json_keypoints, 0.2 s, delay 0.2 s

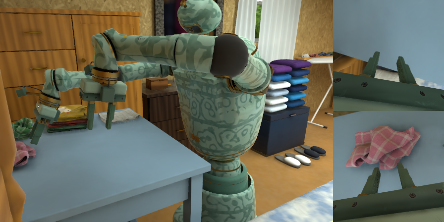R 761 -95 876, 46 2 -89, 4 -100 0, 39. L 600 148 970, 18 -8 -98, -98 0 -18, 40. Base. Camera 757 789 1204, -48 -83 -30, -87 50 -1
{"right": {"points": [705.1, -98.0, 982.5, 759.5, -65.7, 876.3, 762.1, -124.6, 876.1]}, "left": {"points": [578.6, 158.0, 1088.2, 570.3, 147.7, 965.2, 629.2, 148.0, 975.8]}, "base": [0.0, 0.0, 0.000]}

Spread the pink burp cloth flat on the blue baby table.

{"right": {"points": [720.5, -108.2, 953.8, 772.5, -69.8, 848.8, 782.2, -125.0, 848.4]}, "left": {"points": [578.9, 157.9, 1088.1, 570.5, 147.7, 965.1, 629.4, 147.9, 975.7]}, "base": [0.0, 0.2, 0.000]}
